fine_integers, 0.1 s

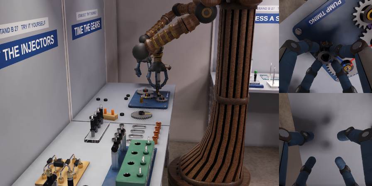R 536 -413 109, 0 0 -100, 70 71 0, 78, tips 0 -48 179, 49 0 179, 0 49 179, -48 0 179. L 401 -196 84, 0 0 -100, -22 98 0, 30, tips 0 26 176, 33 0 179, 0 -24 176, -33 1 180. Base. Camera 163 2208 742, 15 -95 -29, -99 -15 0
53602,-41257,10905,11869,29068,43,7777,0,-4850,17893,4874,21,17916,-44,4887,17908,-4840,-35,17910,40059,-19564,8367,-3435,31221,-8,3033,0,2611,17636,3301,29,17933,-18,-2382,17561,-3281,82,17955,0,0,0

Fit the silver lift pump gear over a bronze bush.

53597,-41268,10901,11868,29069,48,7774,0,-4859,17891,4883,28,17910,-44,4899,17902,-4850,-35,17906,40006,-19592,6898,-3434,31211,-39,1587,0,614,16440,-490,-43,15538,13,505,15665,624,45,15550,6,10,-3
